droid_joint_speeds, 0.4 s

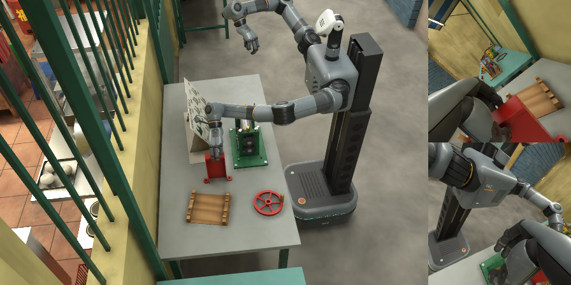R joints 105 96 -89 100 -31 100 91, 396 -235 415, 0 -1 -100, -49 87 0, 31, tips 16 23 123, 26 70 125, 6 70 125, -13 40 67. L joints 93 44 -102 79 72 -104 138, 669 270 190, 2 23 -97, -5 -97 -23, 32, tips 17 -21 123, 26 -69 124, 6 -69 124, -13 -40 65. Torso joints 643. Base. Camera 692 1458 1547, -2 -68 -73, -99 12 -9

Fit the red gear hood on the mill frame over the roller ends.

[0.00, 0.01, 0.00, 0.01, 0.00, 0.00, 0.00, 0.68, 0.000, 0.000, 0.000, 0.000, 0.000, 0.000, 0.000, 0.000, 0.000, 0.000, 0.000, 0.000, 0.04, 0.05, 0.03, 0.05, 0.01, -0.04, -0.03, 0.84, 0.000, -0.010, -0.008, 0.000, 0.007, -0.004, 0.000, 0.009, -0.004, 0.000, 0.000, -0.007, 0.000, 0.000, 0.000, 0.000]
